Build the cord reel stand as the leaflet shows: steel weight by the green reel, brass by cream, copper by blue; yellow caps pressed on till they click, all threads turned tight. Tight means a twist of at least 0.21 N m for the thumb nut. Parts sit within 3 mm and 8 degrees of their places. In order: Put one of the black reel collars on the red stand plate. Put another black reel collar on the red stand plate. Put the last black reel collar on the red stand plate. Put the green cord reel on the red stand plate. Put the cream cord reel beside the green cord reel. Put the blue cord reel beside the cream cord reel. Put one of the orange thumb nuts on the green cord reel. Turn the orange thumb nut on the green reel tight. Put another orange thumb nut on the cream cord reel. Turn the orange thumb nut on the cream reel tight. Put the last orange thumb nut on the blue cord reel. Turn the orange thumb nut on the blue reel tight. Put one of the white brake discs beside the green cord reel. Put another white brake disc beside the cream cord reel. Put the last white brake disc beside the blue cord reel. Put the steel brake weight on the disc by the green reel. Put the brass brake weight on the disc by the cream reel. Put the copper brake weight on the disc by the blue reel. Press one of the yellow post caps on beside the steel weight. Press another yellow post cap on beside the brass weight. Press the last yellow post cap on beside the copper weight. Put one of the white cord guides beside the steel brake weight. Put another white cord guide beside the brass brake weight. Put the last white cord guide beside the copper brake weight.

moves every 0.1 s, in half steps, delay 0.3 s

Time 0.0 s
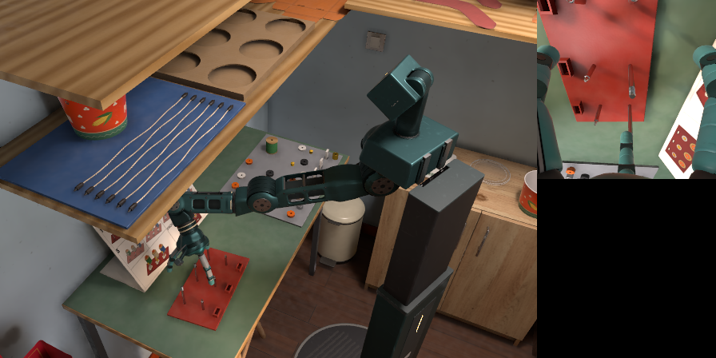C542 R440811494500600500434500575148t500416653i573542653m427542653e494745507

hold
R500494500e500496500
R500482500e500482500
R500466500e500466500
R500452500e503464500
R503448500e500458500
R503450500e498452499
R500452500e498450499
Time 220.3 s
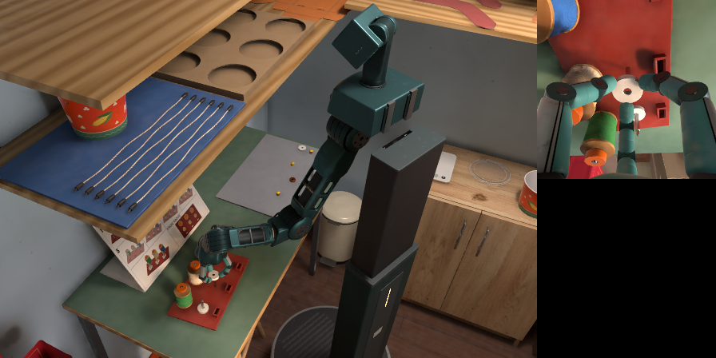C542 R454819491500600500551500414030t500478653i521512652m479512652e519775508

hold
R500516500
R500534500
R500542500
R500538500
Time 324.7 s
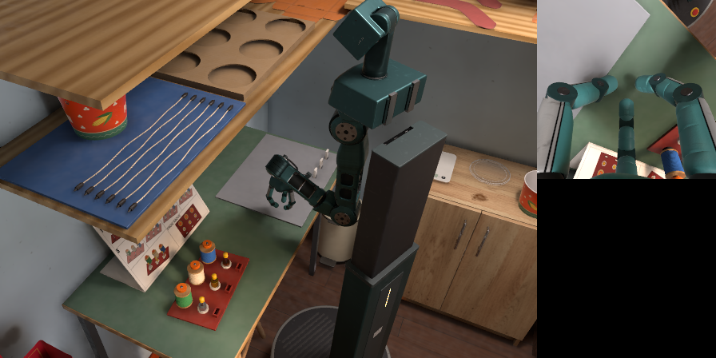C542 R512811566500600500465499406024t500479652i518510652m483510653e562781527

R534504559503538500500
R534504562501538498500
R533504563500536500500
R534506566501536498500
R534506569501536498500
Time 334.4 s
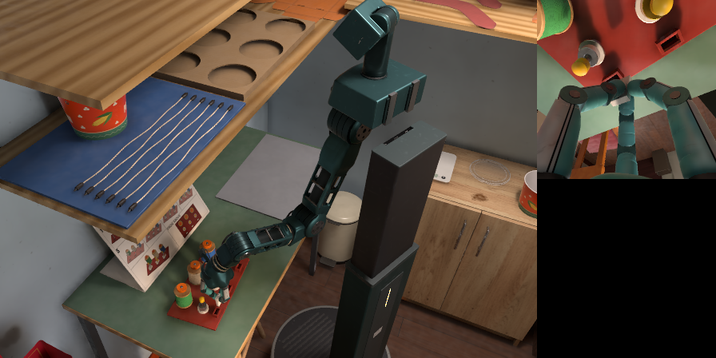C542 R460819468500600500599500512004t500489652i509505652m491505652e529774509

Rt499508496i496496497m508491494
R500498500t499508496i496496497m508491494
R502500501497502500500t499508496i495496497m508490494
R502502501494504495500t499508496i495496497m508490494
R500504503489508492500t499508496i495496497m508490494
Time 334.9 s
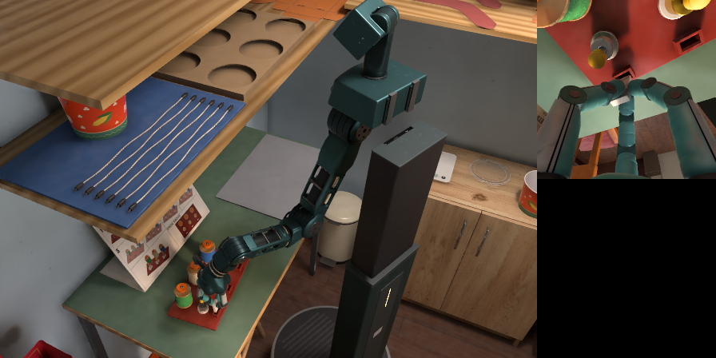C542 R458821465500600500598500518005t500489652i509505652m491505652e528773508

R500504503487510491500t499508496i496496498m508490494
R500504503490510490500t499508496i496496498m508490494
R500504497503506490500t499508496i495496497m508491494
R497504493514504491500t499508496i495496497m508491494
R499506492514500495500t499508496i495496497m508491494
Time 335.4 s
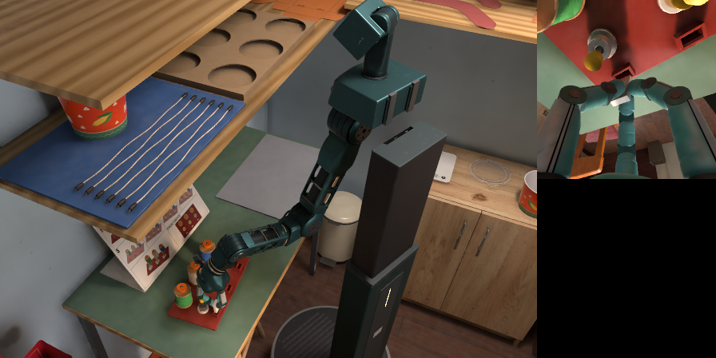C542 R459821465504600493599497513005t500489652i509505652m491505652e527773509

R499506494506500499500t499508496i496496497m508491494
R500504497t499508496i496496497m508491494
R500504497499500502500t499509496i495495497m509490494
R500506500490500503500t499510495i493494496m510489493
R501510506481500506500t499511494i492493495m511488491
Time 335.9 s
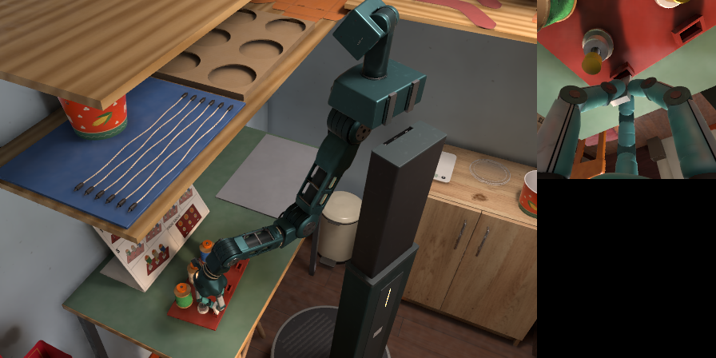C542 R459823464510599499599490510005t500489652i509505652m491505652e523771506

R505514511477500508500t499510495i491493495m512488491
R506516512477500508500t499510495i492493495m511488492
R505514506484500506500t499510495i492493495m511488492
Rt499510495i492493496m511488492
Rt499511495i493494496m511488492
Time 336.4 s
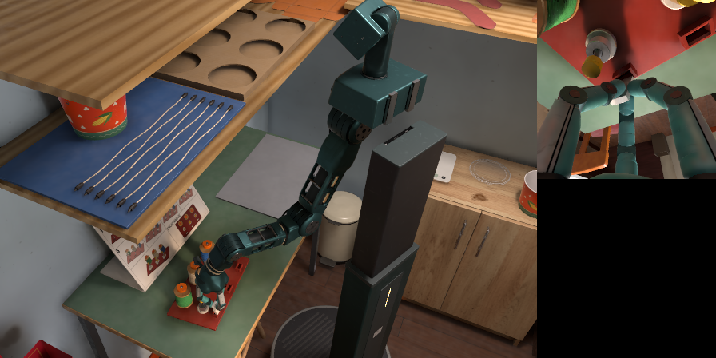C542 R459823465506599488599495510004t500489652i509505651m492505652e527773510

Rt499511495i493494496m511488492
R503510500t499511494i493493495m511488492
R503500500t499511494i493493496m511488492
R504492498t499511494i493494496m511488492
R502488497510496503500i493494496m511488492
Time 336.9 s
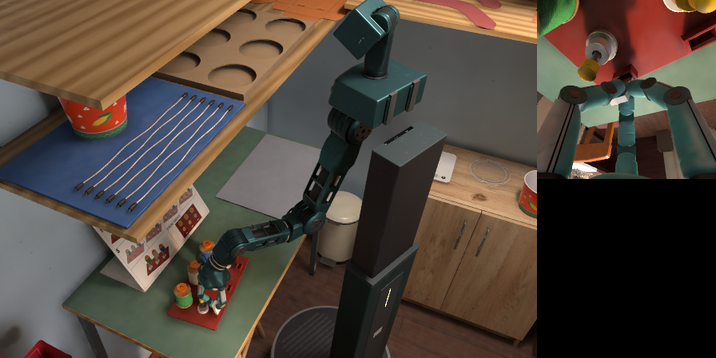C542 R459824466503598480599499511004t500489652i509505651m491505652e530775514

R498486496521492505500t499507496i497496498m508491494
R496488495525490506500t499507496i497496498m508491494
R499490494525490506500t499509496i497496498m508491495
R500494497515494503500t499509496i497495498m508491495
Rt499509495i496495497m508491494
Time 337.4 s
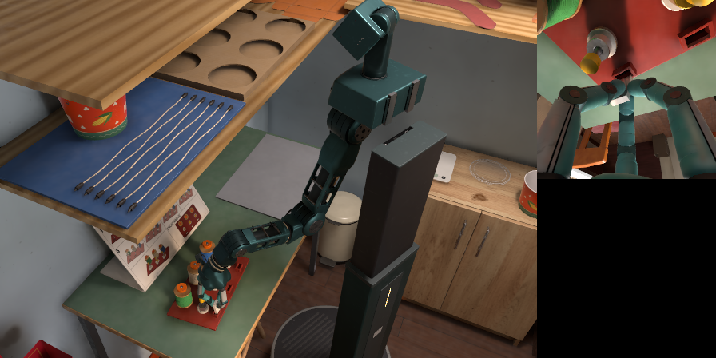C542 R459822466502599488599499513005t500489652i509505652m491505652e529775511

Rt499509495i496495497m508491494
R500500500500500500500i496495498m508491494
Rt499509496i496495498m508491494
Rt499509496i496495498m508491494
R500504500499494502500t499509495i496495497m508491494
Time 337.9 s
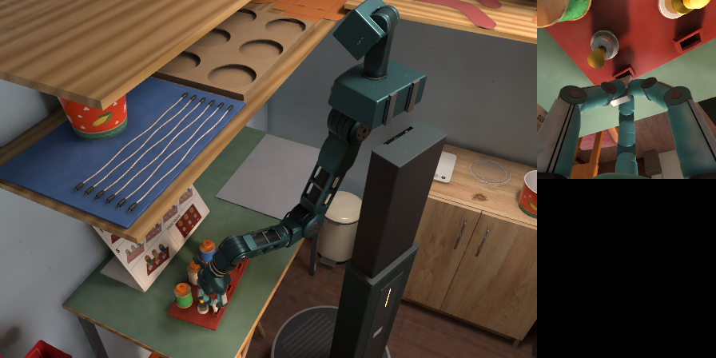C542 R459821465500600500598500518005t500489652i509505652m491505652e528773508

R502508501496492502500t499509495i496495497m508491494
R500508500506494499500t499509495i496495497m508491494
R499506494516498494500t499509495i496495497m508491494
R497506493514500495500i496495497m509490494
R499506494t499509496i496495497m508491494
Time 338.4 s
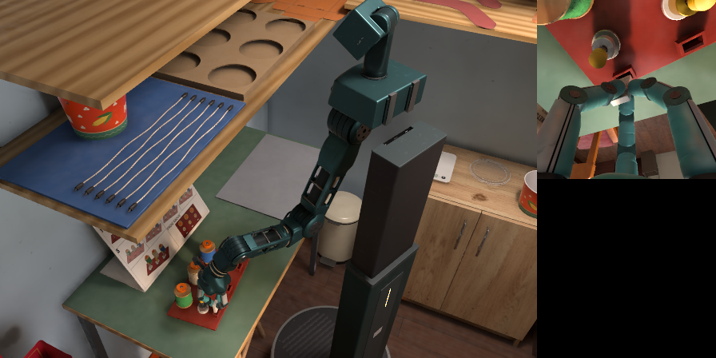C542 R459821465499600499598501521005t500489652i509505652m491505652e529774509

R498504496t499509496i496495497m508491494
R498502496t499509496i496495498m508491494
R500504503490500503500t499509495i496495497m508491494
R503508507481500506500t499509495i496495497m508491494
R503510512477500508500t499509495i496495497m508491494
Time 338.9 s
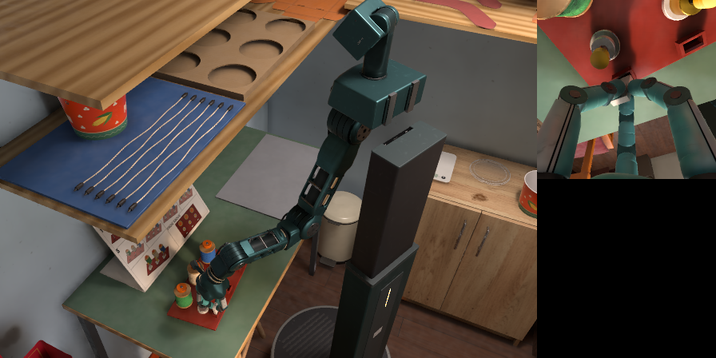C542 R458823464502600506598497522005t500489652i509505652m491505652e526772505

R505510514476500510500t499509496i496495498m508491494
R503506510484500506500t499508496i496495498m508491494
Rt499509496i496495498m508491494
Rt499509495i496495497m508491494
Rt499509495i496495497m508491494
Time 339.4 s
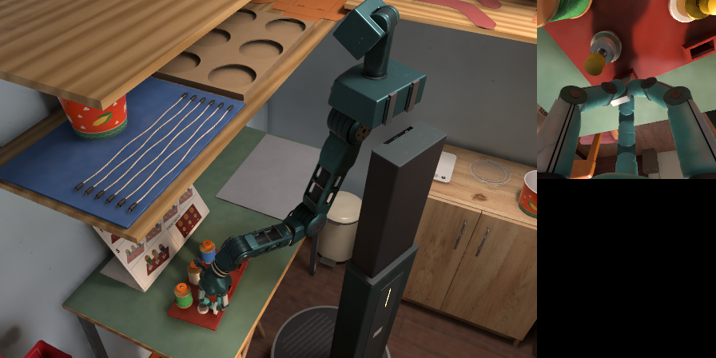C542 R459825466497600491597505522005t500489652i509505652m491505652e532775512

Rt499509495i496495497m508491494
Rt499509496i496495497m508491494
R502504501t499509496i496495497m508491494
R502510501t499509495i496495497m508491494
R500510500t499509495i496495497m508491494
